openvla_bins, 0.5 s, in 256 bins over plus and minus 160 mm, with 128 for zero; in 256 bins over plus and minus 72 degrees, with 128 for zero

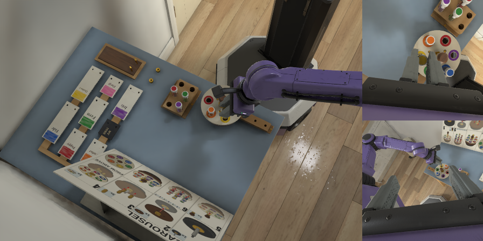R 17 -433 753, 37 88 30, -92 29 26, 94. L 125 -32 1078, -34 30 89, 6 -94 33, 19. Camera 1137, -9 -35 -93

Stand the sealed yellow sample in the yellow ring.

128 128 128 128 128 128 255 130 133 141 128 128 128 0
